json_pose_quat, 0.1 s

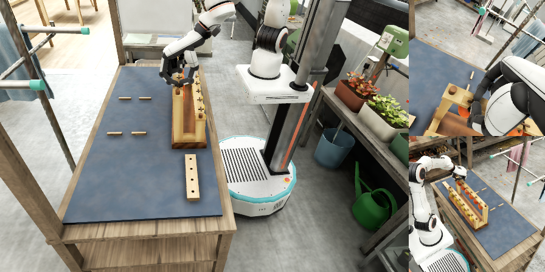R 518 316 1053, 0 14 -99, 99 -14 -2, 0, tips 25 54 154, 28 77 158, 9 64 89, -14 61 80, -32 60 73. Base. Camera 564 1107 1484, -15 -75 -64, -99 14 6
{"arm": {"position": [0.518, 0.316, 1.053], "rotation": [0.054, -0.755, -0.652, -0.048], "gripper": 0.000, "thumb": [0.025, 0.054, 0.154], "index": [0.028, 0.077, 0.158], "middle": [0.009, 0.064, 0.089], "ring": [-0.014, 0.061, 0.080], "little": [-0.032, 0.060, 0.073]}, "base": [0.000, 0.000, 0.000]}

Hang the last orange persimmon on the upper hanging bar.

{"arm": {"gripper": 0.015, "thumb": [0.024, 0.037, 0.155], "index": [0.025, 0.092, 0.157], "middle": [0.009, 0.062, 0.099], "ring": [-0.014, 0.059, 0.086], "little": [-0.031, 0.059, 0.077]}}
